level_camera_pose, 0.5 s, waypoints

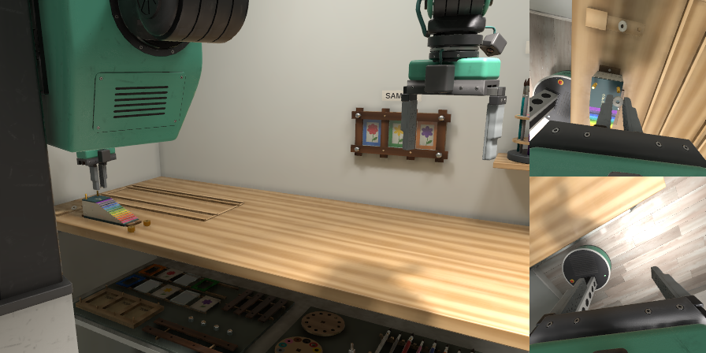R 260 103 642, 0 100 0, 66 0 -75, 110. L -520 327 1366, 1 100 1, 51 -1 86, 17. Base. Camera 424, 0 22 98, 100 1 0
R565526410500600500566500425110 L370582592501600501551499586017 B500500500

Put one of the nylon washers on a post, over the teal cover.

L368582592501600501550499586009
